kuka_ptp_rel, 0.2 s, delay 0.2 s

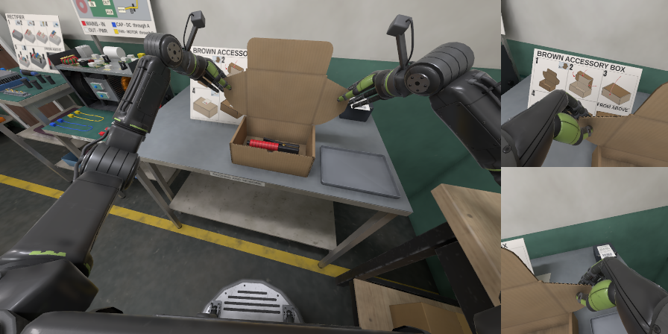R joints 79 55 -54 100 55 -71 93, 618 -258 213, 44 55 -71, 79 -62 1, 7, tips 15 35 125, 21 57 126, 4 58 125, -13 60 123, -28 59 110. L joints 75 21 -33 68 52 -72 56, 698 111 209, 17 -68 -71, -97 -25 0, 7, tips 15 -35 125, 21 -57 126, 4 -58 126, -13 -59 122, -28 -59 110. Torso joints 275. Base. Camera 103 3 443, 67 3 -74, 5 -100 0

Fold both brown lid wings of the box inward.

R: PTP_REL {A1 0.98, A2 -2.26, A3 -1.54, A4 3.93, A5 -5.35, A6 -8.74, A7 9.30}
R: GRIP(0.0)
R: SET_thumb({thumb_x 0.9, thumb_y 6.2, thumb_z -1.8})
R: SET_middle({middle_x 0.0, middle_y 1.5, middle_z -0.3})
R: SET_little({little_x 0.1, little_y -1.0, little_z 0.0})
L: PTP_REL {A1 -1.38, A2 0.19, A3 -1.70, A4 7.22, A5 -7.62, A6 -4.95, A7 11.06}
L: GRIP(0.0)
L: SET_thumb({thumb_x 1.0, thumb_y -7.2, thumb_z -2.2})
L: SET_index({index_x 0.1, index_y 0.5, index_z -1.6})
L: SET_middle({middle_x -0.1, middle_y -2.3, middle_z -1.3})
L: SET_ring({ring_x -0.1, ring_y 1.4, ring_z 0.2})
L: SET_little({little_x 0.9, little_y 2.9, little_z 0.1})
SET_torso({t1 1.0})
